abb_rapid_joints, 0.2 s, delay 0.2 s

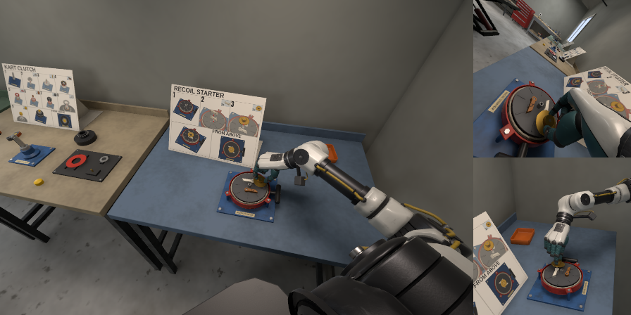R joints -5 52 107 80 -53 -39, 435 -347 85, 17 14 -98, 71 67 22, 10, tips 15 29 124, 15 63 125, 6 44 70, -10 40 62, -21 39 56. Torso joints 446. Base. Camera 62 -44 690, 61 -33 -72, -47 -88 0
MoveAbsJ [-5.1,52.3,106.5,80.0,-52.7,-38.9], vmax, fine, tool0;
g_MoveTo 9.7;
Set_thumb [14.6,28.6,123.8];
Set_index [15.2,62.5,125.2];
Set_middle [6.3,44.2,70.1];
Set_ring [-9.8,39.9,62.0];
Set_little [-20.6,39.3,55.9];
Set_torso [446.3];
Set_base [0.0,0.0,0.0];

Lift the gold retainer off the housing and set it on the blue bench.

MoveAbsJ [1.1,57.4,104.1,76.4,-57.8,-25.6], vmax, fine, tool0;
g_MoveTo 0.0;
Set_thumb [15.8,42.6,119.7];
Set_index [17.3,48.5,120.6];
Set_middle [6.3,44.2,65.7];
Set_ring [-9.7,40.3,57.7];
Set_little [-20.6,39.3,53.4];
Set_base [0.0,-0.1,0.0];
